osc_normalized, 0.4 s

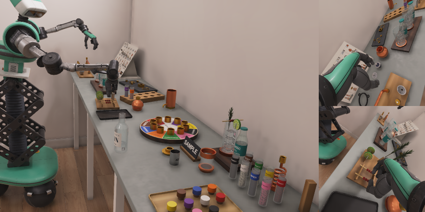R 507 -477 73, 0 0 -100, 9 100 0, 9, tips 17 30 107, 18 64 107, 6 44 75, -10 40 66, -22 39 59. L 519 359 243, 0 -1 -100, -82 57 -1, 52, tips 15 -13 124, 24 -80 125, 6 -80 125, -10 -40 66, -21 -39 59. Base. Camera 177 -2134 568, 35 89 -30, 94 -34 7

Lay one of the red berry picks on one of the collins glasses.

[-0.007, -0.008, -0.213, 0.000, 0.000, 0.013, 0.81, 0.000, 0.000, 0.000, 0.000, 0.000, 0.000, 0.000, 0.000, 0.000, 0.000, 0.000, 0.000, 0.000, 0.000, 0.000, 0.000, 0.000, 0.000, 0.000, 0.000, 0.000, -0.08, 0.000, 0.000, 0.000, 0.000, 0.000, 0.000, 0.000, 0.000, 0.000, 0.000, 0.000, 0.000, 0.000, 0.000, 0.000, 0.000, 0.000, 0.000]
